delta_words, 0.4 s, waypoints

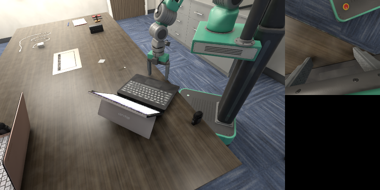R 57 551 733, 0 100 0, 86 0 -51, 100. Camera 570, -5 70 72, 100 7 0

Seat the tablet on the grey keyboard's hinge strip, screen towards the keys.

R left 3 down 7 near 46 cw 4
